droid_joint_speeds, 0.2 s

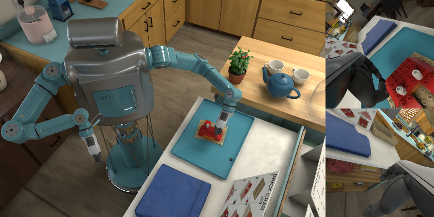R joints 71 45 -90 144 -151 92 -93, 352 -122 983, 0 0 -100, 99 16 0, 54, tips 15 0 124, 16 95 125, 6 43 74. L joints -30 45 40 100 87 -72 -62, 290 498 890, 3 -1 -100, -78 62 -3, 4, tips 18 -32 107, 18 -58 109, 7 -45 63. Torso joints 366. Base. Camera 1050 115 2130, -62 8 -78, 19 98 -6

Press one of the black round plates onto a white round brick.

[0.00, 0.00, 0.00, 0.00, 0.00, 0.00, 0.00, 0.43, 0.000, 0.000, 0.000, 0.000, 0.000, 0.000, 0.000, 0.000, 0.000, -0.40, -0.27, 0.43, 0.27, 0.07, -0.13, -0.16, 1.00, 0.000, 0.000, 0.000, 0.000, 0.000, 0.000, 0.000, 0.000, 0.000, 0.000, 0.000, 0.000, 0.00]
